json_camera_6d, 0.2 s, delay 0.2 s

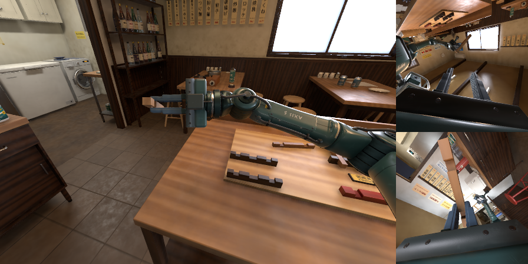R -101 -65 370, -100 1 -1, 1 100 1, 15. L -433 34 216, 86 -33 39, -49 -75 45, 42. Base. Head -13 31. Camera 414, 0 -86 -52
{"right": {"position": [-0.101, -0.065, 0.370], "rotation": [-0.006, -0.011, 1.000, 0.009, 1.000, 0.011], "gripper": 0.015}, "left": {"position": [-0.433, 0.034, 0.216], "rotation": [-0.149, 0.577, 0.803, -0.489, -0.749, 0.447], "gripper": 0.042}, "base": [0.000, 0.000, 0.000], "head": [-0.226, 0.541]}

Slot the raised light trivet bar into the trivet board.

{"right": {"position": [-0.101, -0.066, 0.370], "rotation": [-0.006, -0.011, 1.000, 0.009, 1.000, 0.011], "gripper": 0.000}, "left": {"position": [-0.410, 0.044, 0.223], "rotation": [-0.053, 0.515, 0.856, -0.447, -0.779, 0.441], "gripper": 0.042}, "base": [0.000, 0.000, 0.000], "head": [-0.224, 0.541]}
